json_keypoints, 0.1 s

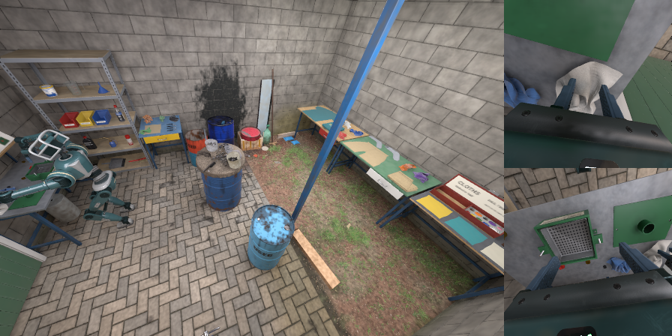R 381 -189 279, 18 1 -98, -1 100 1, 110. L 623 170 66, 24 -1 -97, 1 100 -1, 45. Base. Camera -1137 1806 1540, -31 -66 -69, -93 36 7
{"right": {"points": [359.7, -189.9, 397.1, 381.6, -254.0, 278.6, 380.2, -124.0, 279.3]}, "left": {"points": [593.5, 171.2, 182.4, 623.0, 202.2, 65.7, 622.1, 137.6, 66.3]}, "base": [0.0, 0.0, 0.000]}

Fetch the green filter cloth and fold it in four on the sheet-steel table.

{"right": {"points": [359.9, -190.0, 397.3, 381.7, -254.2, 278.9, 380.4, -124.2, 279.5]}, "left": {"points": [594.9, 171.2, 176.4, 624.4, 202.3, 59.8, 623.5, 137.6, 60.3]}, "base": [-0.1, 0.2, 0.000]}
